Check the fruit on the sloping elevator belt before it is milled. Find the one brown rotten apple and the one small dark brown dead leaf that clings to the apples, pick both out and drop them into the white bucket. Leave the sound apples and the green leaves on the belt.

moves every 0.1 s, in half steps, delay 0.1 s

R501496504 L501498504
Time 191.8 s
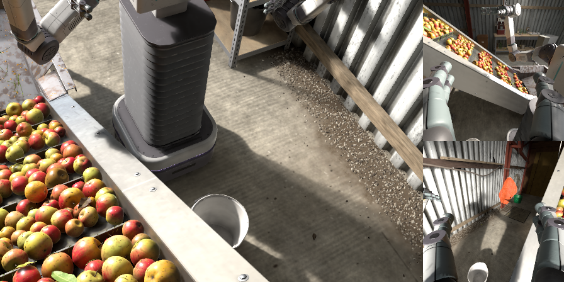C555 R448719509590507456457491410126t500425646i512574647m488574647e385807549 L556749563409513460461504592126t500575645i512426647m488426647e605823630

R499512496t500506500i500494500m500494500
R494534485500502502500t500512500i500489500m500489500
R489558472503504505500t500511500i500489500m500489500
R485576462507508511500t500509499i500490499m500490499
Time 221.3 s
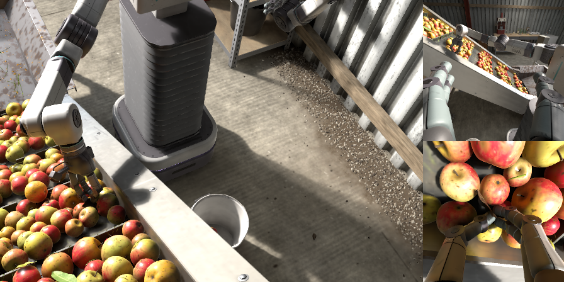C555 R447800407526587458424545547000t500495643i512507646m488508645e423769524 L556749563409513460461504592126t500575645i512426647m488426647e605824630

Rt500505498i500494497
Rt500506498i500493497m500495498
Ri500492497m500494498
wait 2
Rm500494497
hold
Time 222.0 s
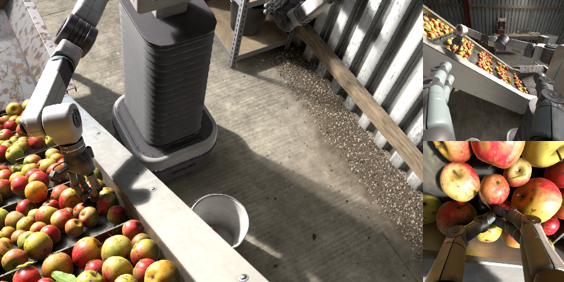C555 R447800408526587458424545547000t500495644i512507646m488508646e423769524 L556749563409513460461504592126t500575645i512426647m488426647e605824630

hold
R499492506
R498484509
R496480509t500504498i500493497m500497499
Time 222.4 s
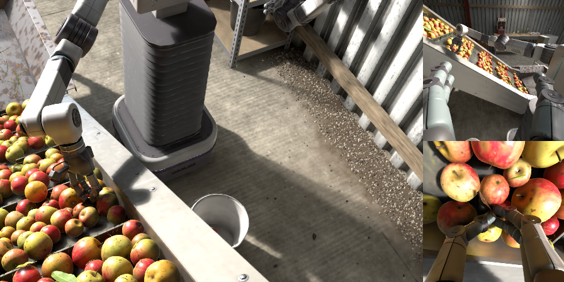C555 R447799408526587458424545547000t500495644i512507646m488507645e423768524 L557749563409513460461503592126t500575645i512426647m488426647e605824630

R494478510t500503499i500494497m500499500
R491472514t500499500i500497498m500503501
R490464519
R486452526t500501500i500498499
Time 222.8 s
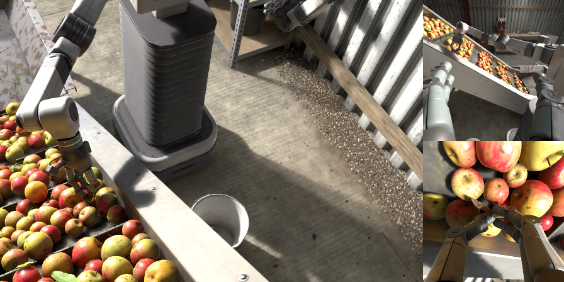C555 R445795409526587458424545547000t500494644i512506646m488506645e421768525 L557749563409513460461504592126t500575645i512426647m488426647e605824630

R483438533m500500501
R482436535
R485444532
R493468520
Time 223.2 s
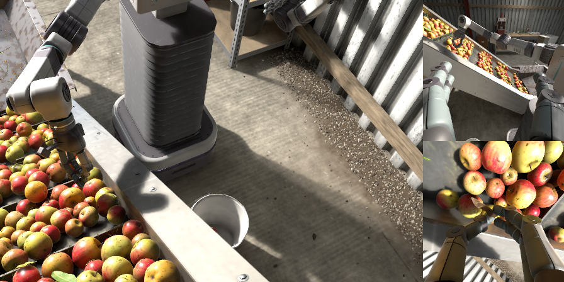C555 R441783414526587458424545547000t500494645i512507646m488507646e415768526 L556749563409513460461504592126t500575645i512426647m488426647e605824630

R498486511
hold
R501498504
hold
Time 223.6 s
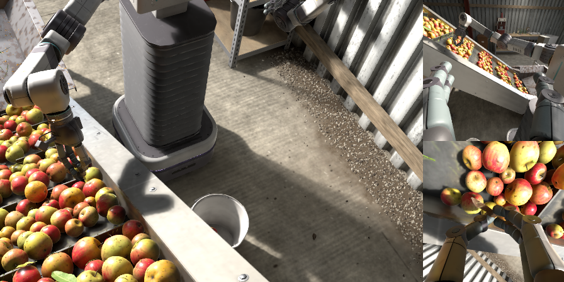C555 R440781416526587458424545547000t500494645i512507646m488507646e414767526 L557749562409513460461503592126t500575645i512426647m488426647e605824630

hold
R517486527
R534478549e482538504
R552478570500498500500
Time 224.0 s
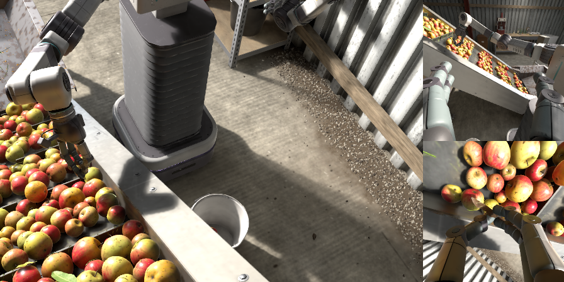C555 R443779419526587458424545547000t500494645i512507646m488507646e412769527 L556749562409513460461503592126t500575645i512426647m488426647e605824630

R561482582t500504499i500496499m500498499
R568492589501500498500t500505498i500495498
R573504590t500505498i500494498m500497499
R573516583501498498500t500506497i500493497m500497498
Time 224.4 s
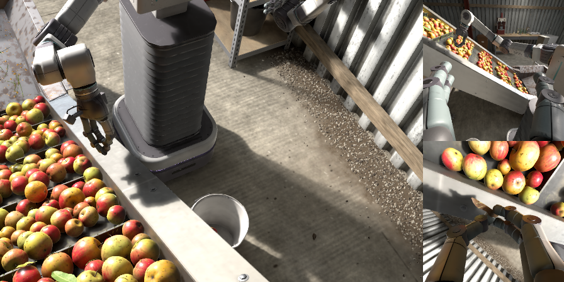C555 R456777436527587458425546547000t500495645i512507646m488506645e406779529 L557749563409513461461504592126t500575645i512426647m488426647e605824630

R572528579t500507497i500492497m500496498e496540507
R572540575501498496500
R573548573t500505497m500498499
R567554566501498498500t500506497i500491497m500497499
